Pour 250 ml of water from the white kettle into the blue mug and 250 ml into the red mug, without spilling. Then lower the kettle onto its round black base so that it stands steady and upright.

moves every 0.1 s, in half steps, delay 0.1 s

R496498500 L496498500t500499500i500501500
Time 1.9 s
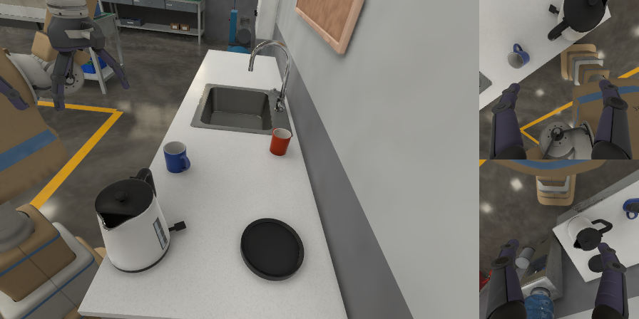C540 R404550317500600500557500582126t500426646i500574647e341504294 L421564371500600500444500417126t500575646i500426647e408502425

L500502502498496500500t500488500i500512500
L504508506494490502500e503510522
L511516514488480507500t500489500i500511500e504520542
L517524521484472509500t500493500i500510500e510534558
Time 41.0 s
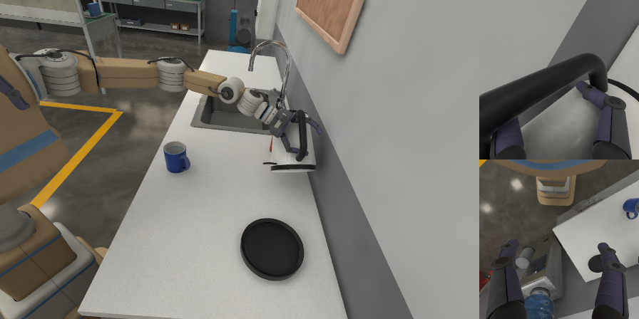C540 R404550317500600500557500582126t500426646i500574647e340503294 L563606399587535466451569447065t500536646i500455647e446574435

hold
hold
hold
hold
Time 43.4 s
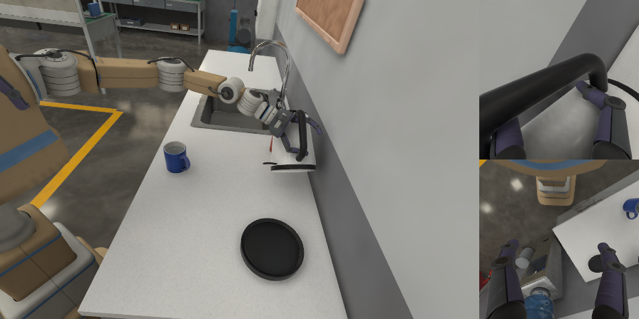C540 R404550317500600500557500582126t500426646i500574647e340503294 L563606399587535466451569447063t500536646i500456647e446574435

hold
hold
hold
hold
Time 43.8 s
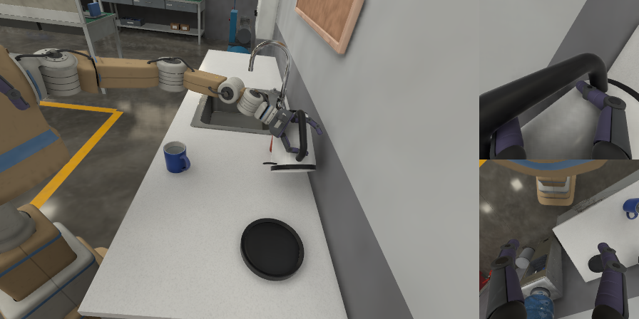C540 R404550317500600500557500582126t500426646i500574647e340503294 L563606399587535466451569447063t500536646i500456647e446574435

hold
hold
hold
hold
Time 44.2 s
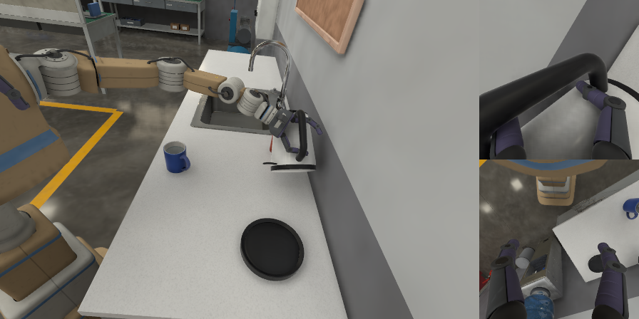C540 R404550317500600500557500582126t500426646i500574647e340503294 L563606399587535466451569447063t500536646i500456647e446574435

hold
hold
hold
hold
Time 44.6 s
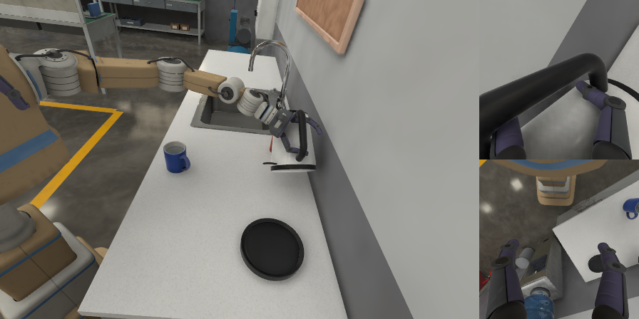C540 R404550317500600500557500582126t500426646i500574647e340503294 L563606399587535466451569447063t500536646i500456647e446574435

hold
hold
hold
hold
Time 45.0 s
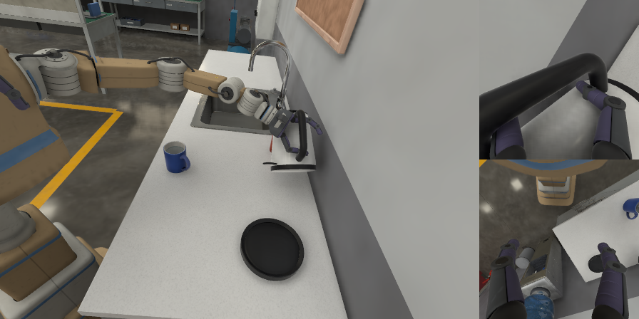C540 R404550317500600500557500582126t500426646i500574647e340503294 L563606399587535466451569447063t500536646i500456647e446574435

hold
hold
hold
hold
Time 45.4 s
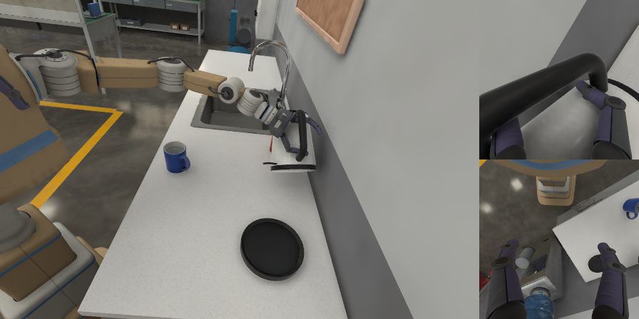C540 R404550317500600500557500582126t500426646i500574647e340503294 L563606399587535466451569447063t500536646i500456647e446574435

hold
hold
hold
hold
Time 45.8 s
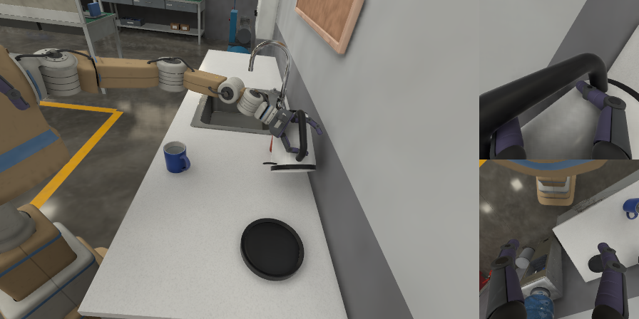C540 R404550317500600500557500582126t500426646i500574647e340503294 L563606399587535466451569447063t500536646i500456647e446574435

hold
hold
hold
Lt500539495
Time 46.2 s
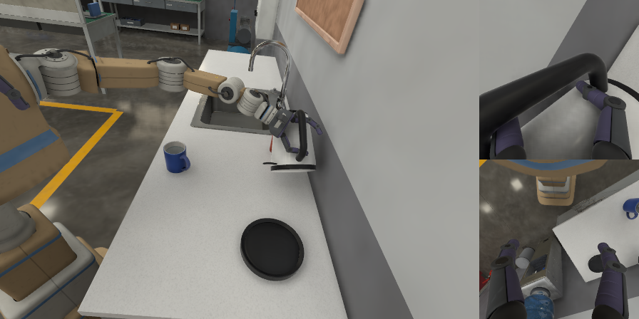C540 R404550317500600500557500582126t500426646i500574647e340503294 L563606399587535466451569447063t500536646i500456647e446574435

hold
hold
hold
hold
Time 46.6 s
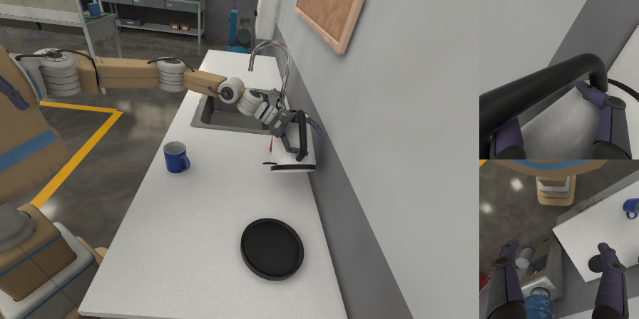C540 R404550317500600500557500582126t500426646i500574647e340503294 L563606399587535466451569447063t500536645i500456647e446574435

hold
hold
hold
Li500482496
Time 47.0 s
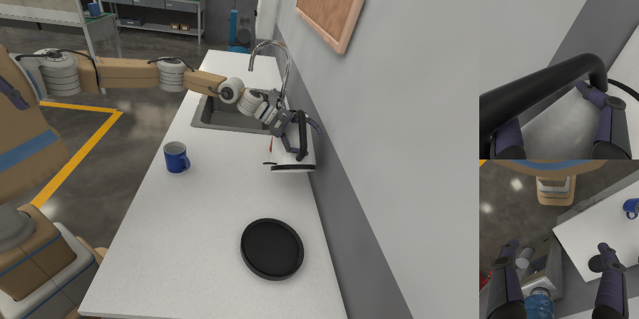C540 R404550317500600500557500582126t500426646i500574647e340503294 L563606399587535466451569447063t500536645i500456647e446574435

hold
hold
hold
hold
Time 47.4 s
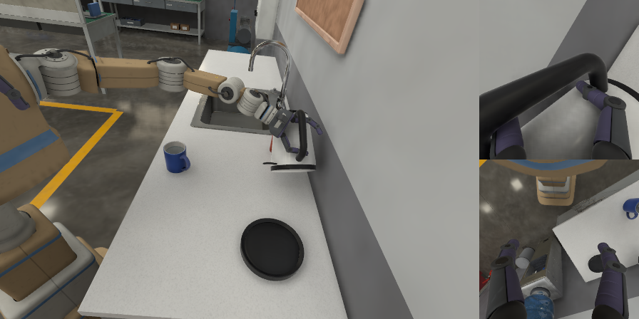C540 R404550317500600500557500582126t500426646i500574647e340503294 L563606399587535466451569447064t500536645i500455647e446574435

Li500484495
hold
hold
L494488504492500502500
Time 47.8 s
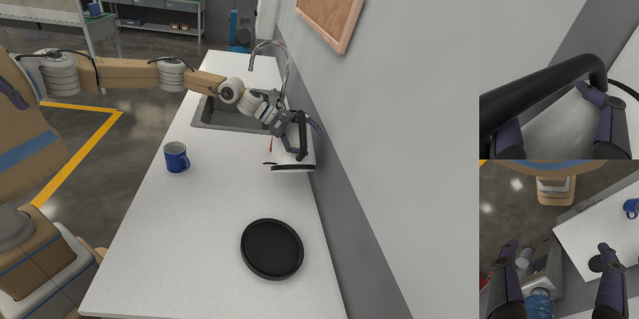C540 R404550317500600500557500582126t500426646i500574647e340503294 L563606399587535466451569447063t500536645i500457646e446574435

L497484512482498503500i500482496
L495484520472498501500
L491482524468500499500i500481496
L489478530466500497500
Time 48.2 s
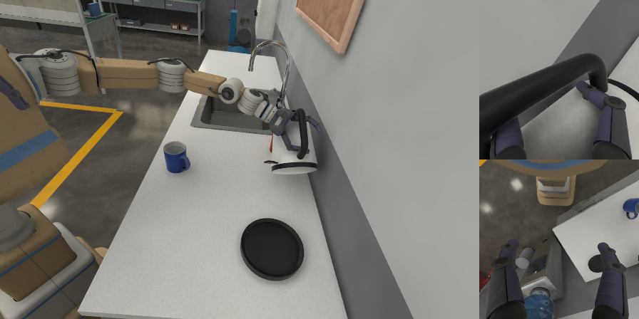C540 R404550317500600500557500582126t500426646i500574647e340503294 L563604401587530462451561438063t500536645i500457646e445575436

L488468537464500498500
L488458541464500498500
L488454541466500497500
L490458536470498497500
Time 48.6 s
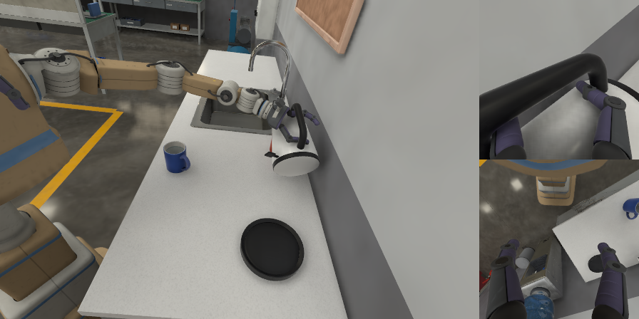C540 R404550317500600500557500582126t500426646i500574647e340503294 L563601407587518455452545425063t500536645i500456647e443578439

L489466530476498499500
L489468528480500499500
L489470526482500499500
L491476520486500501500
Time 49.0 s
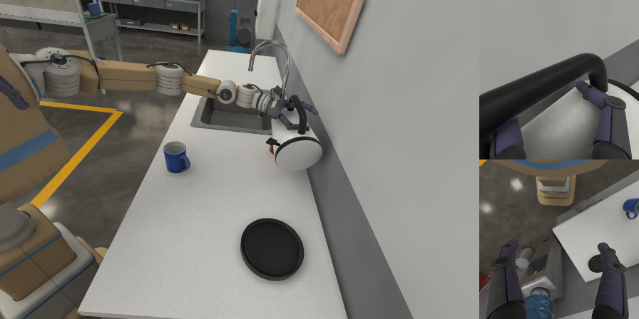C540 R404550317500600500557500582126t500426646i500574647e340503294 L562593415588505452453528416063t500536645i500456647e442580440

L491480512490498500500
L490482508492498500500
L490486508494500500500
L490486506494500502500
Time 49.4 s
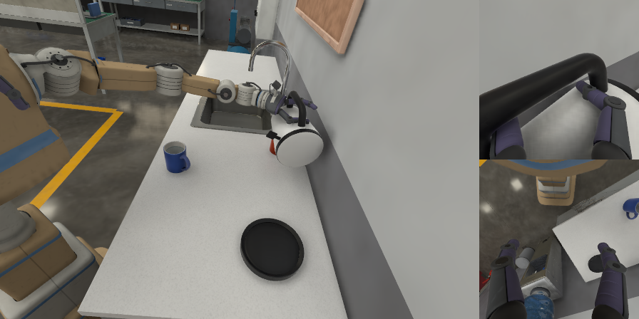C540 R404550317500600500557500582126t500426646i500574647e340503294 L561590419588499453454521414063t500536645i500456647e441580440

L492486504496500502500
L492486504496500502500
L490488504494500500500
L490488504
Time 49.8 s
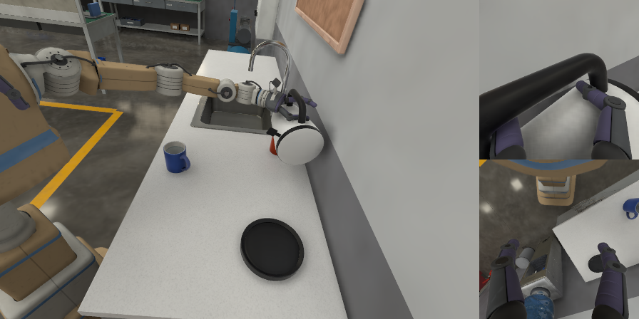C540 R404550317500600500557500582126t500426646i500574647e340503294 L561589420588498452453518413064t500536645i500456647e442580440

L490488504494500502500i500483496
L490486504494500502500
L490488504494498500500
L490488506494498500500
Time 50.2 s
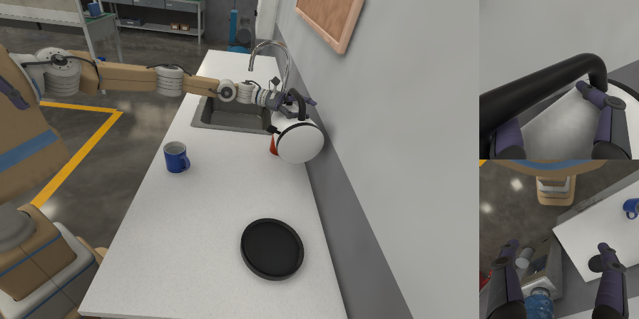C540 R404550317500600500557500582126t500426646i500574647e340503294 L561588422588496452453515413064t500536645i500456647e442581440

L490488506494500502500
L490486508492500502500
L490486506492500500500
L490486508492500500500
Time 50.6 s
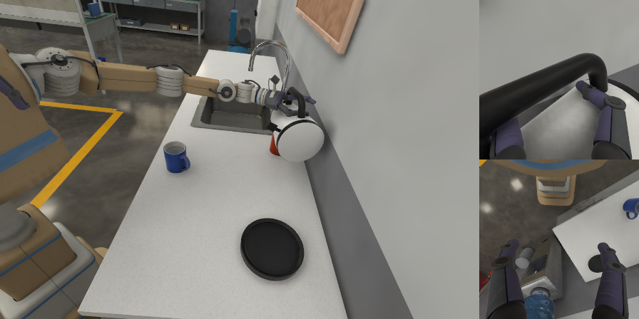C540 R404550317500600500557500582126t500426646i500574647e340503294 L561587423588494453454512412064t500536645i500455647e442581440

L490486508492500500500i500484496
L488486511492500500500
L488488509492500500500
L490488506
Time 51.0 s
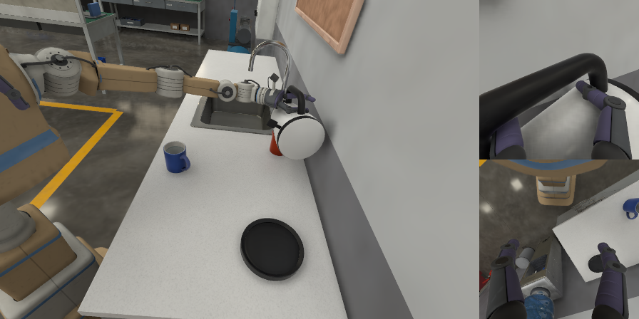C540 R404550317500600500557500582126t500426646i500574647e340503294 L561586426588491453454508412064t500536645i500456647e442582438

L490488502494500502500
hold
hold
hold
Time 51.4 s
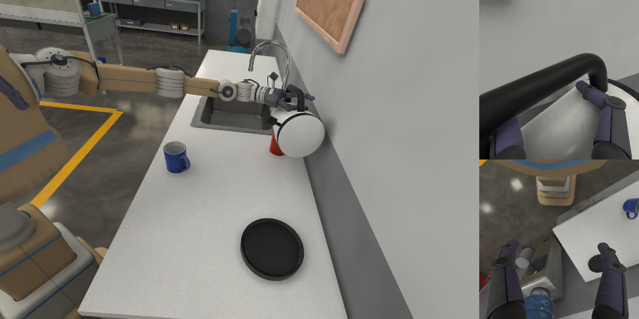C540 R404550317500600500557500582126t500426646i500574647e340503294 L561585428588489453453504412064t500536645i500456647e443582438

hold
Li500485496
hold
hold
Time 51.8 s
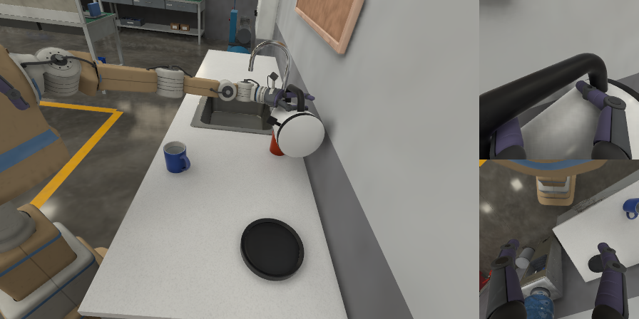C540 R404550317500600500557500582126t500426646i500574647e340503294 L561585428588489453453504412063t500536645i500456647e443582438

L492492494500500502500
L491498482508500502500
L493506468516500503500i500484497
L494516454526500505500
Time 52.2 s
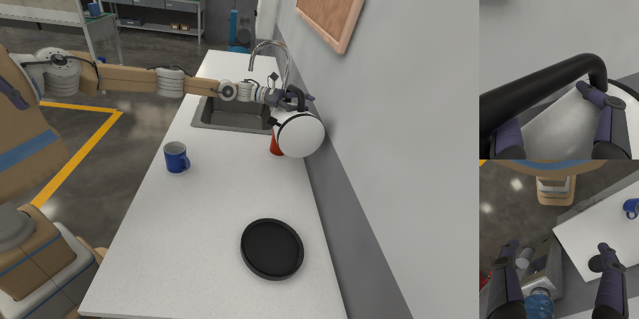C540 R404550317500600500557500582126t500426646i500574647e340504294 L561586426588490453453507412063t500536645i500456646e443581438

L496522448532500505500e500500498
L496526446534500505500
L494526450532500505500
L493512470518500503500
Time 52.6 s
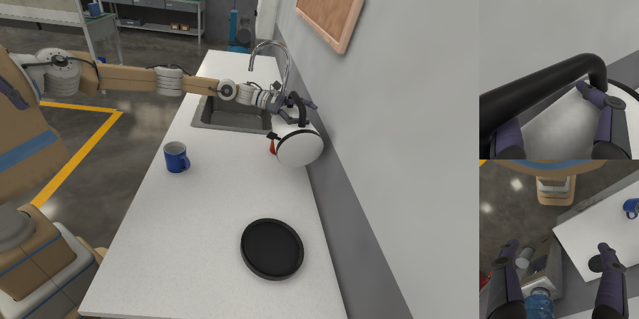C540 R404550317500600500557500582126t500426646i500574647e340504294 L562592417588503453454525415064t500536645i500455647e442581440

L492498490
hold
L492492500500500502500i500486496
hold
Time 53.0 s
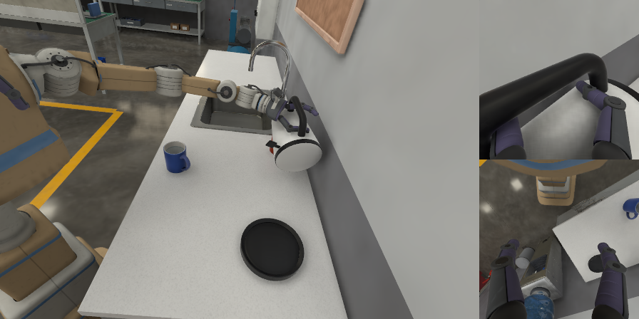C540 R404550317500600500557500582126t500426646i500574647e340504294 L562595413588507453454532417064t500536645i500455647e442581440

L492492498500500502500
hold
hold
Li500485497
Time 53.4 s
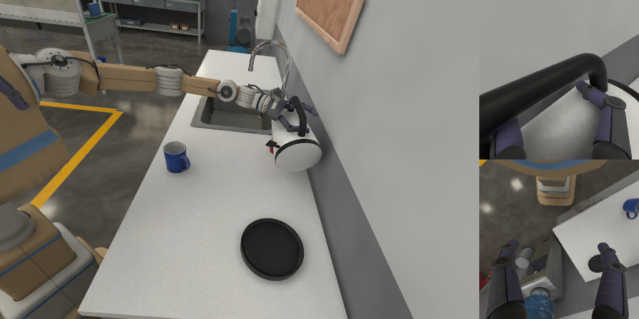C540 R404550317500600500557500582126t500426646i500574647e340504294 L562595413588508453453532418063t500536645i500456646e442581440

hold
hold
hold
hold
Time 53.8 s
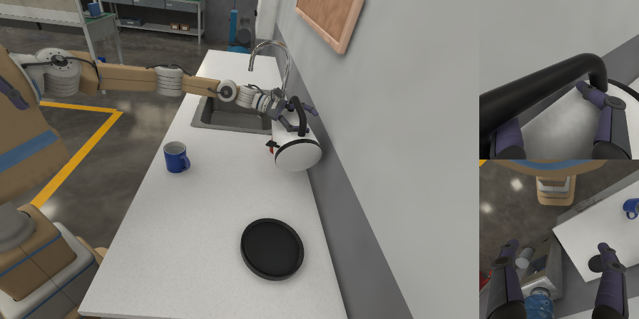C540 R404550317500600500557500582126t500426646i500574647e340504294 L562595413588508453453532418063t500536645i500456647e442581440

hold
hold
hold
hold
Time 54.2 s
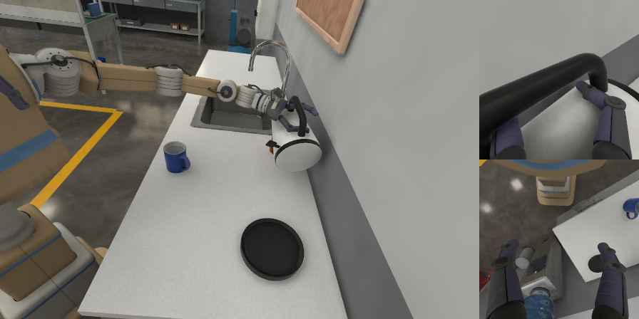C540 R404550317500600500557500582126t500426646i500574647e340504294 L562595413588508453453532418063t500536645i500456647e442581440

hold
hold
hold
hold
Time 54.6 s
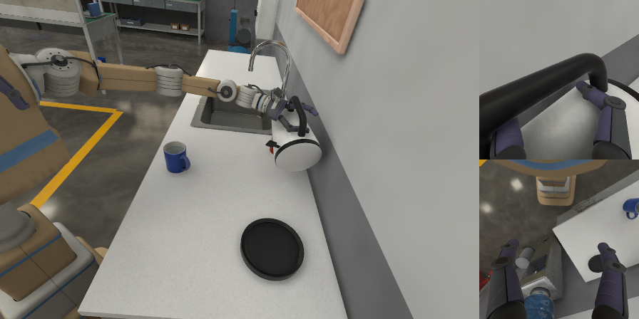C540 R404550317500600500557500582126t500426646i500574647e340504294 L562595413588508453453532418063t500536645i500456647e442581440

hold
hold
hold
hold
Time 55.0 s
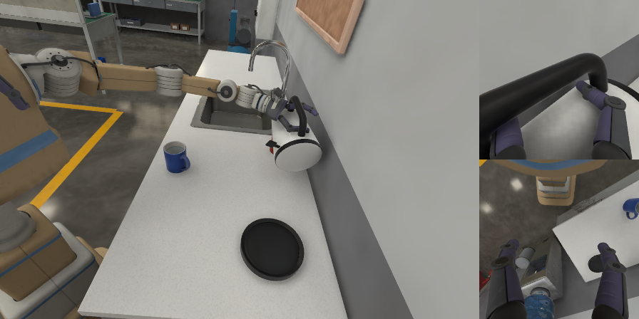C540 R404550317500600500557500582126t500426646i500574647e340504294 L562595413588508453453532418063t500536645i500456647e442581440

hold
hold
hold
hold
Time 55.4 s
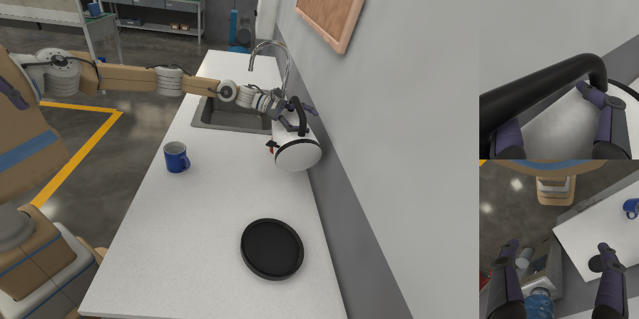C540 R404550317500600500557500582126t500426646i500574647e340504294 L562595413588508453453532418063t500536645i500456647e442581440

hold
hold
hold
hold
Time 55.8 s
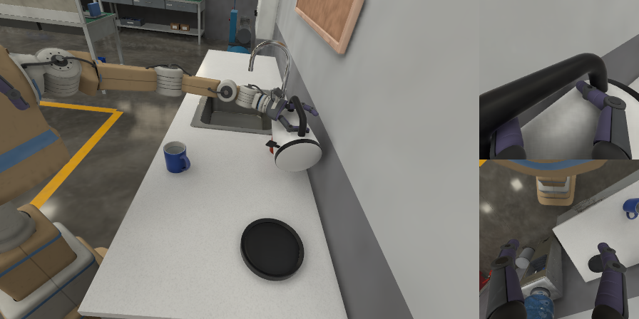C540 R404550317500600500557500582126t500426646i500574647e340504294 L562595413588508453453532418063t500536645i500456647e442581440

hold
hold
hold
hold
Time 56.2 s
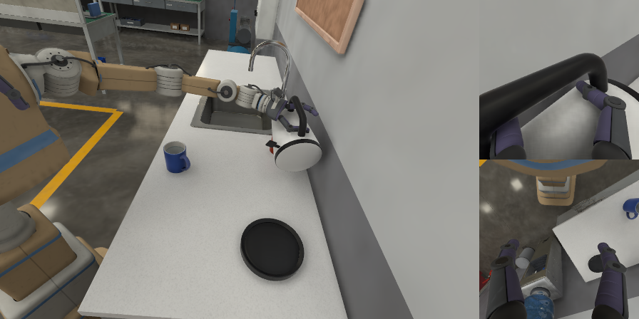C540 R404550317500600500557500582126t500426646i500574647e340504294 L562595413588508453453532418063t500536645i500456647e442581440

Li500486497
hold
hold
hold
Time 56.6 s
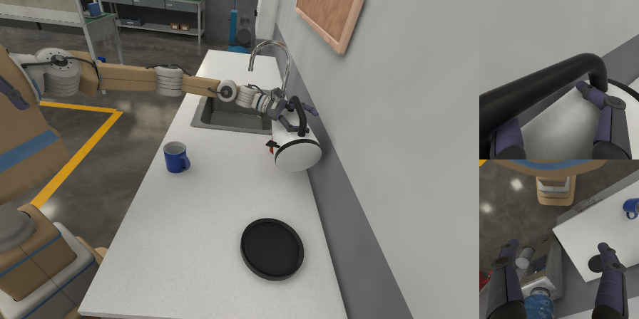C540 R404550317500600500557500582126t500426646i500574647e340504294 L562595413588508453453532418063t500536645i500456647e442581440

hold
hold
hold
hold
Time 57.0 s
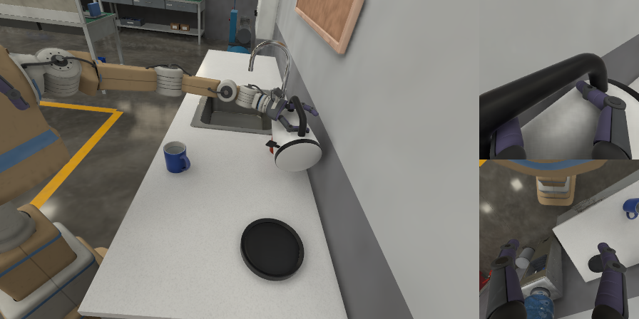C540 R404550317500600500557500582126t500426646i500574647e340504294 L562595413588508453453532418063t500536645i500456647e442581440

hold
Li500486496
hold
hold
